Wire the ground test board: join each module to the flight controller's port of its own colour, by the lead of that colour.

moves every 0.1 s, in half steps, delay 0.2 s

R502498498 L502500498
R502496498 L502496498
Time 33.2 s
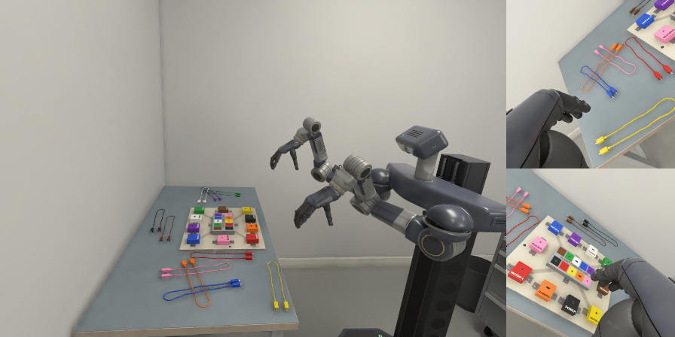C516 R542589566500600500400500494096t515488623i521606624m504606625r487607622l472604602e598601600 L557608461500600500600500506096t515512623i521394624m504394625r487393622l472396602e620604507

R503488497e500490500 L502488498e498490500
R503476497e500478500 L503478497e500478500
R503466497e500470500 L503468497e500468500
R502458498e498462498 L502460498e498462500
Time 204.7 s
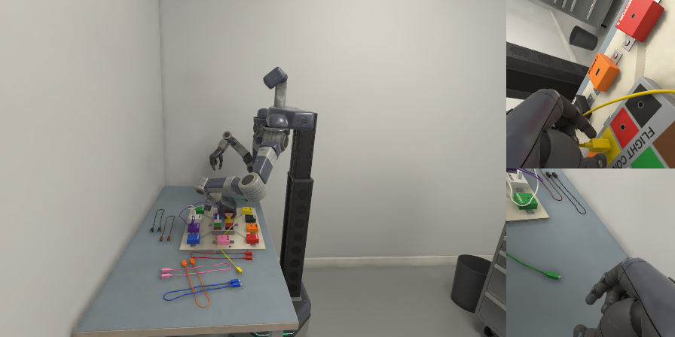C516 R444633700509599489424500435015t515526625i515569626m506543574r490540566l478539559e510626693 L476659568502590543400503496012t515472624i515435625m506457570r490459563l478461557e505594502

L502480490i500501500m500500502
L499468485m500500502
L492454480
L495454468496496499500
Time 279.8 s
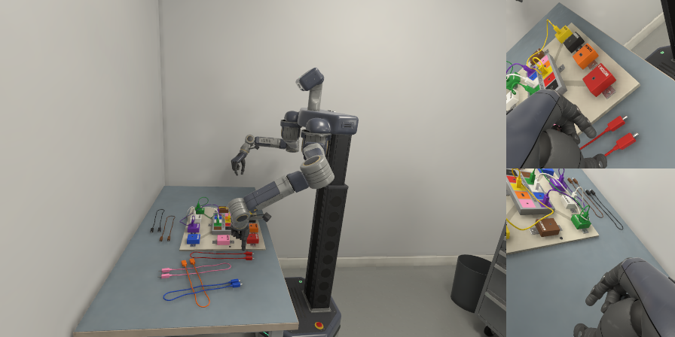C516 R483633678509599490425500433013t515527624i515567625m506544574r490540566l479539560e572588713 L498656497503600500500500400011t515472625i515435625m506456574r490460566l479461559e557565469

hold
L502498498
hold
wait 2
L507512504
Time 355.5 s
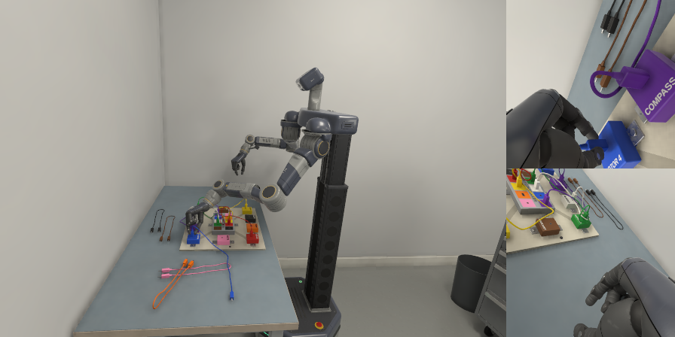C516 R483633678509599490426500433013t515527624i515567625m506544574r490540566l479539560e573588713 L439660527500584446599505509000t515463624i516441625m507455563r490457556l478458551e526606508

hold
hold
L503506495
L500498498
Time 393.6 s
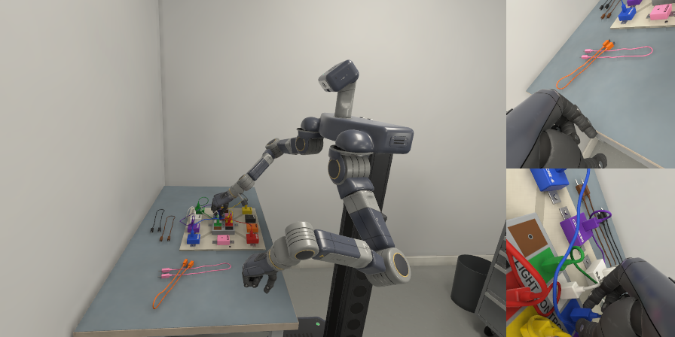C516 R462659576482590539407497464003t515533625i516559626m506544575r490540566l478539559e535578624 L512633409507599512587500451011t515471624i515434626m506456574r490460566l478461560e596613408

Rm500500497r500500497
Ri506469483m500500497r500500497l500500498
Rm500500497r500500497l500500498
Rm500500497r500500497l500500498
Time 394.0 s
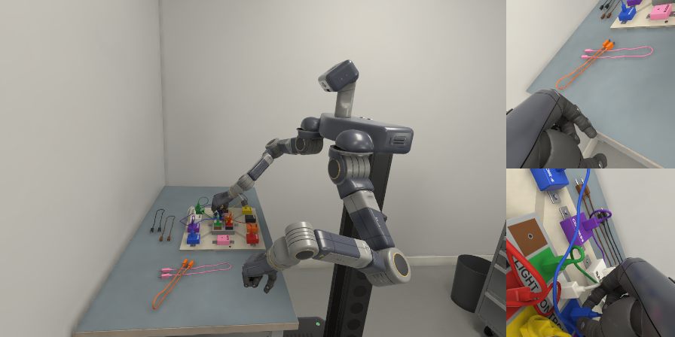C516 R462659576482590539407497464000t515536624i517557625m506544571r490540562l479540556e535578624 L512633409507599512587500451011t515471624i515434626m506456574r490460566l478461560e596613408

hold
R504502501500500502500t504534483i506468482m500500497r500501497l500501498
R506506501499500504500
R508512502499500506500m500500497l500501498
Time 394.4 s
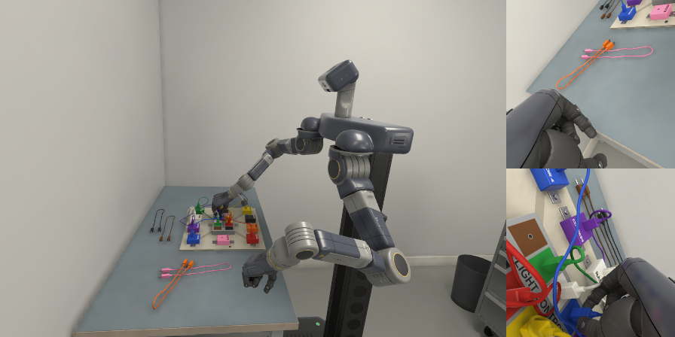C516 R462659576482590539407497464000t515536624i517558625m506544567r490540559l479540554e535578624 L512633409507599512587500451011t515471624i515434626m506456574r490460566l478461560e596613408

R508516502496500507500
R507516504497500505500i506468483m500501497r499501499l500501499
hold
hold
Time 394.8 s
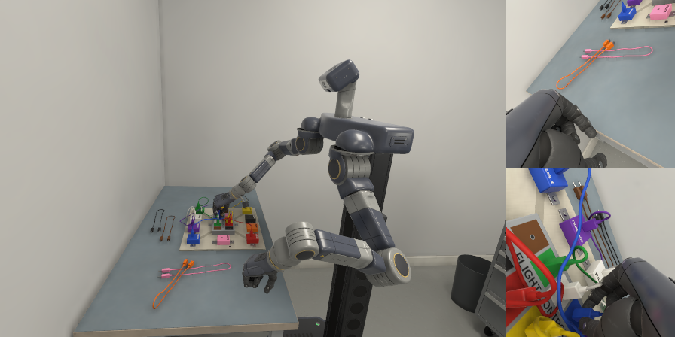C516 R462660576477590538407492464000t512537624i516558625m506544564r490541557l478541552e539581625 L512633409507599512587500451011t515471624i515434626m506456574r490460566l478461560e596613408

R502506502502500492500r500502499
R500498500505500487500e462468494
R500496498
R502496498501500496500
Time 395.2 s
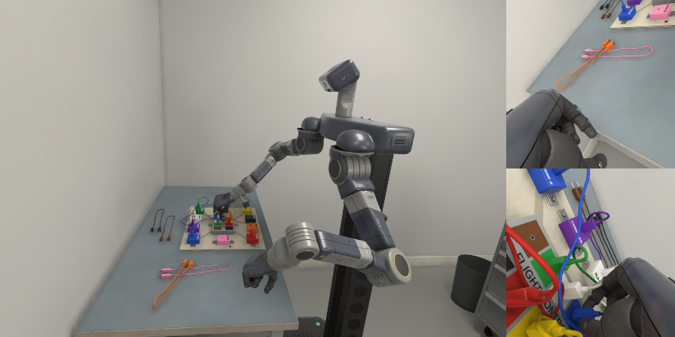C516 R462660576478590538407492464000t512537623i516558625m506545562r490542556l478542551e539581625 L512633409507599512587500451011t515471624i515434626m506456574r490460566l478461560e596613408

hold
hold
hold
hold
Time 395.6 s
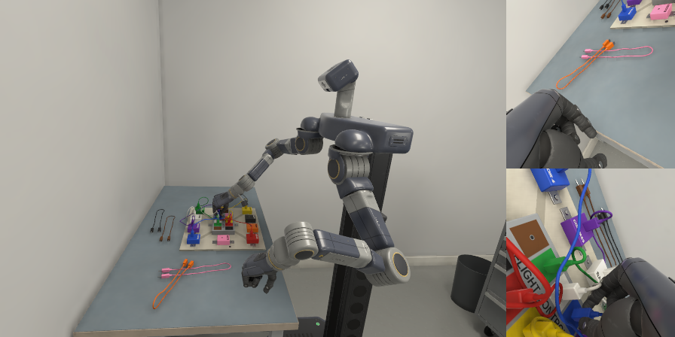C516 R462660576482590539407496465000t513537624i516558625m506545562r490543556l478542551e535578624 L512633409507599512587500451011t515471624i515434626m506456574r490460566l478461560e596613408

Rt506531486i506470485m500499501r500499501
Rt504516494i503484493m500500502r500498503l501498503
Rt503498499i500501499m500497507r500499505l501498506
Rt502492500i499507500m500499510r500498506l501498507
Rt501491500i498508500r500499504
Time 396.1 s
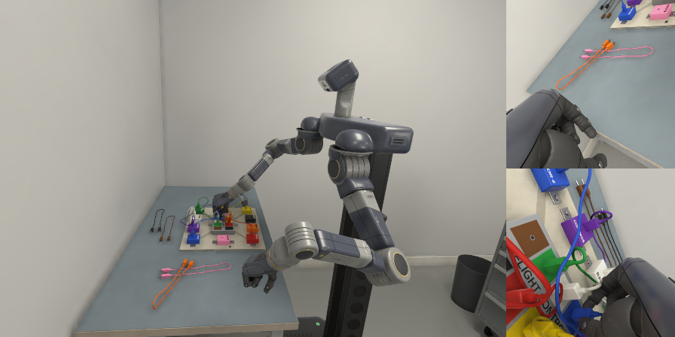C516 R462659576482590539407496465000t514536624i517558625m506545564r490542558l478541553e535578624 L512633409507599512587500451011t515471624i515434626m506456574r490460566l478461560e596613408

Ri498507501r500500502l500499503
Rt500497501i499503501m500500502r500500502
Rt500500501i499500500r500500502
R502492498i500498500m500500501r500500502
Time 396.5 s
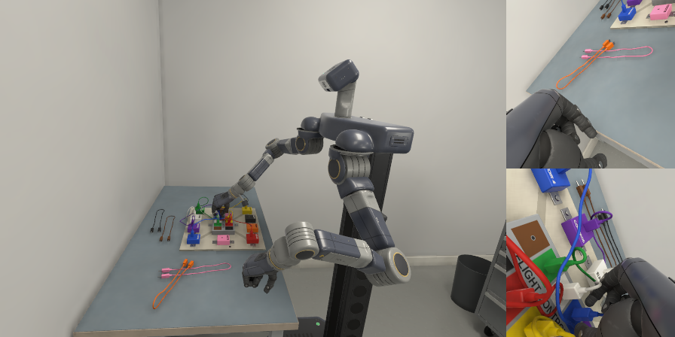C516 R462659576482590539407497465012t515527624i515566626m506544573r490541563l479539559e535578624 L512633409507599512587500451011t515471624i515434626m506456574r490460566l478461560e596613408

R506482493t500501500r500500502
R511470488
R517458487
R516452491495500497500
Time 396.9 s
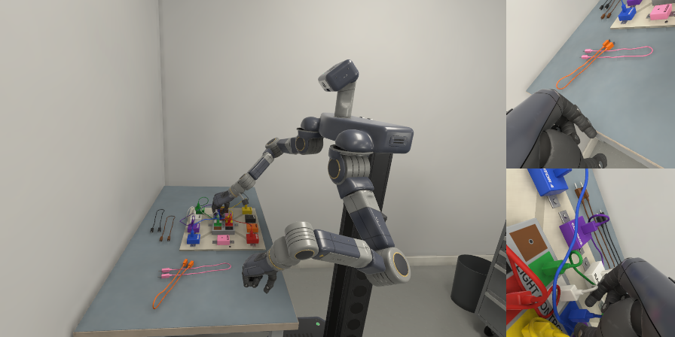C516 R463657575482590539407497465011t515528625i515565626m506543574r490541565l478539559e535577624 L512633409507599512587500451011t515471624i515434626m506456574r490460566l478461560e596613408

R509452498483500492500e509448516
R503450505472500486500
R501442506461498481500
R499438506459498481500
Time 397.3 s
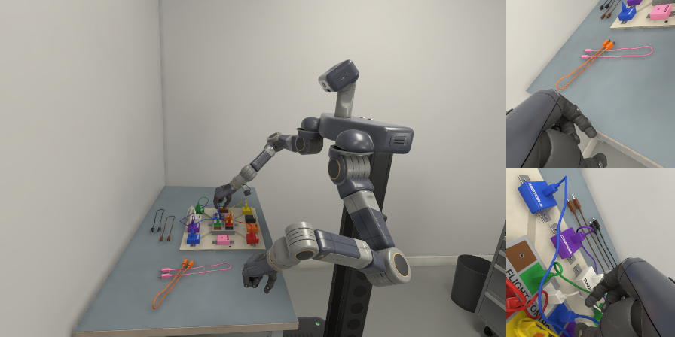C516 R465647573486594531407498465011t515528624i515565626m506543574r490541566l478539559e536569627 L512633409507599512587500451011t515471624i515434626m506456574r490460566l478461560e596613408

R498444508463500482500
R497460503472500488500
R498480502485502495500
hold
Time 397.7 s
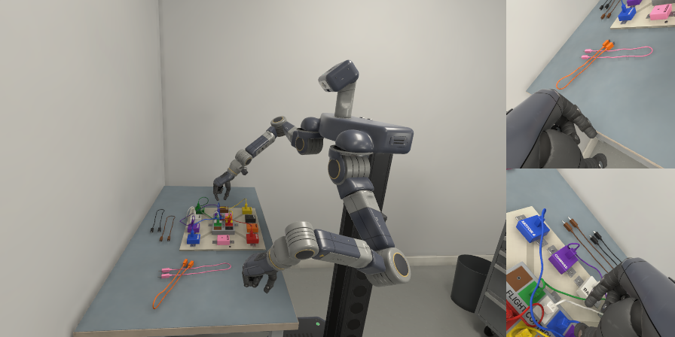C516 R465635573499600504407500464011t515528624i515565626m506544574r490541566l478539559e540547629 L512633409507599512587500451011t515471624i515434626m506456574r490460566l478461560e596613408

hold
R504500499500500500500
hold
hold
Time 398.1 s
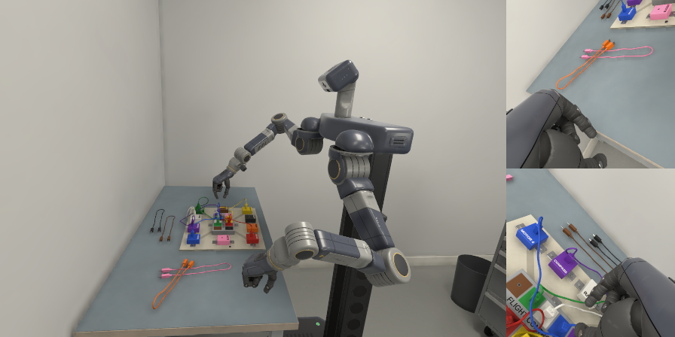C516 R465633573500600500407500465011t515528624i515565626m506544574r490541566l478539559e540543628 L512633409507599512587500451011t515471624i515434626m506456574r490460566l478461560e596613408

R502500500
hold
B499495500
B498485501
B496473501
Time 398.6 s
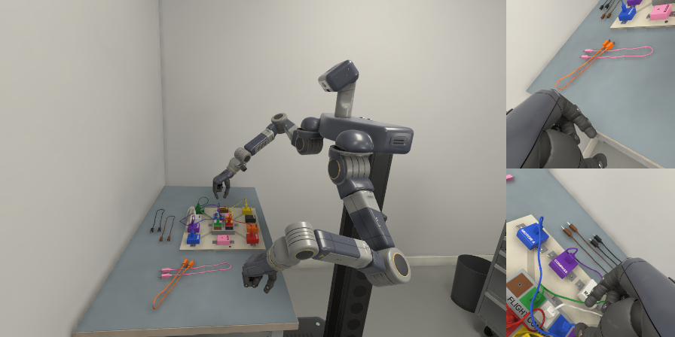C516 R465633573500600500407500464011t515528624i515565626m506544574r490541566l478539559e540543628 L512633409507599512587500451011t515471624i515434626m506456574r490460566l478461560e596613408

B494463501
B492454501
B491447502
B491442502
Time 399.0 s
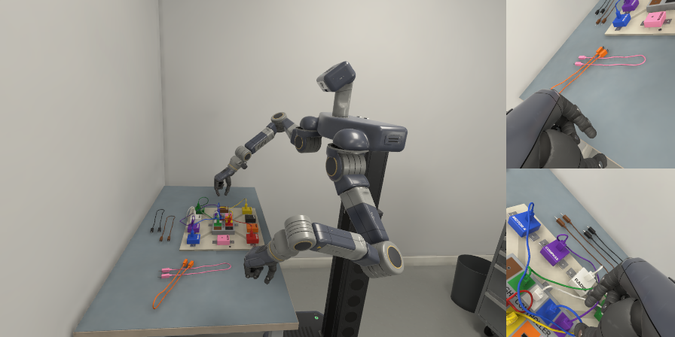C516 R466633586500600500407501464011t515528624i515565626m506544574r490541566l478539559e541543639 L513633422507599513587500451011t515471624i515434626m506456574r490460566l478461560e597613419

B491440502
B490439502
B490440502
B491443502
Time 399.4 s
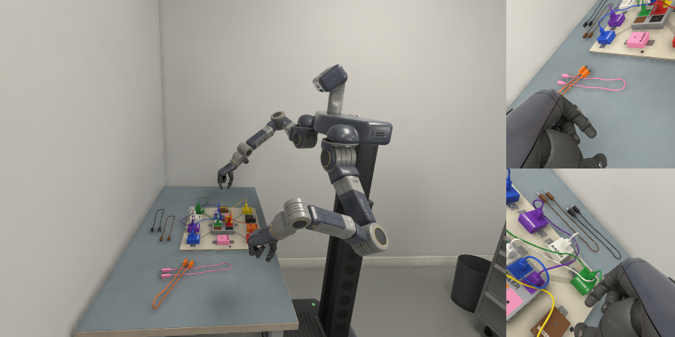C516 R467633612500600500407500464011t515528624i515565626m506544574r490541566l478539559e541543664 L515633448507599512588500452011t515471624i515434626m506456574r490460566l478461560e599613445

B492449501
B493456501
B495465501
B496476501
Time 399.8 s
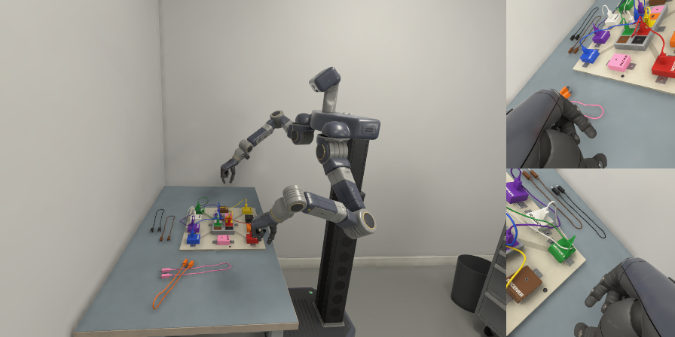C516 R468634634500600500407500463011t515528624i515565626m506544574r490541566l478539559e542543690 L517633471507599512588500452011t515471624i515434626m506456574r490460566l478461560e601613470

B498487500
hold
hold
hold
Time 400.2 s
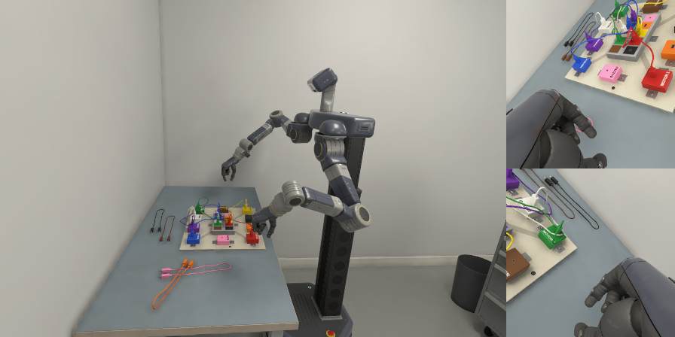C516 R468634646500600500407500463011t515528624i515565626m506544574r490541566l478539559e542543701 L517633482507599512588500452011t515471624i515434626m506456574r490460566l478461560e602613482

hold
hold
R519492516498494500500 L479492503498498502500i500501500
R535484526496488499500 L453492500498496502500t500499500
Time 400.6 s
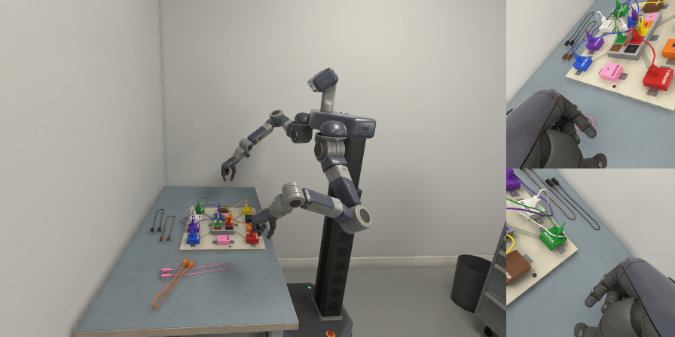C516 R468633644500600500407500463011t515528624i515565626m506543574r490541566l478539559e542543701 L517633481507599513588500452011t515471624i515434626m506456574r490460566l478461560e602613482

R548488535495484497500e563498520 L435498496498494502500
R557496539493480496500e589544532 L428504494498494502500
R563500547491476496500e604572531 L419510496498492502500
R574506555489472493500e610580520 L404514497495490503500
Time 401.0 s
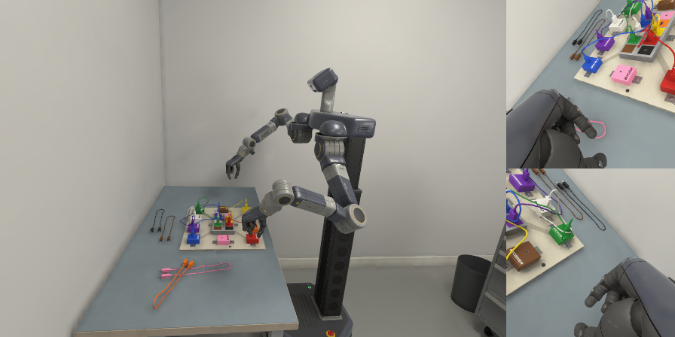C516 R476631651502600497411501454011t515528624i515565626m506544574r490541566l478539559e550540704 L506632481506599511589500455010t515470624i516435626m506456574r490460566l478461560e595611478

R576508556489472493500e601572508 L394520497495490505500e422480481
R564506545493476496500e574550498 L391526494495490503500e419476486
R544504532495482497500e542526497 L391528492493490503500e415476494
R521504515e515512497 L391534492493490505500e414480501
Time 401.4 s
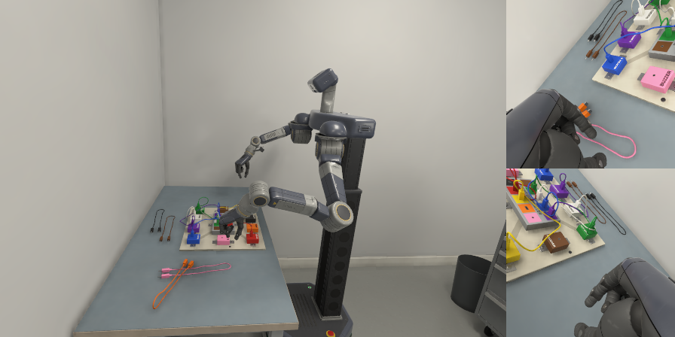C516 R492632662507599490421499438011t515528624i515565626m506544574r490541566l478539559e574556708 L484636480504600509592500461010t515470624i516435626m506456574r490460566l478461560e580607472

L393540495495490505500e416478510
R502500500 L399546494495490503500
L415550495495492503500
L441554497495494503500
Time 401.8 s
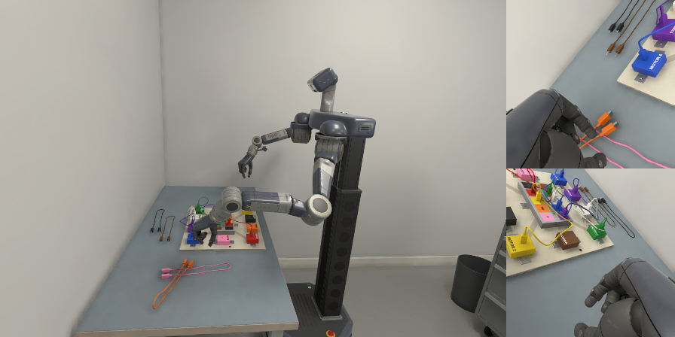C516 R495633665509599489425499434011t515528624i515565626m506544574r490541566l478539559e580560708 L459645479503600505595499468010t515470624i516435626m506456574r490460566l478461560e561602472

L466544497
L488524497
hold
hold
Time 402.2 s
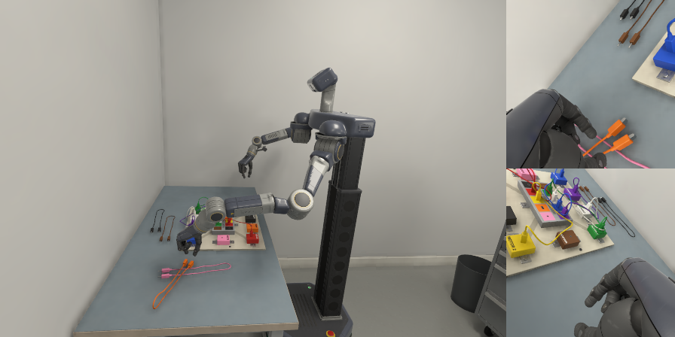C516 R495633665509599489425500434011t515528624i515565626m506544574r490541566l478539559e580559708 L447654478502600503596499471010t515470624i516435626m506456574r490460566l478461560e547599478

hold
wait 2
L502498498
L503498497
hold
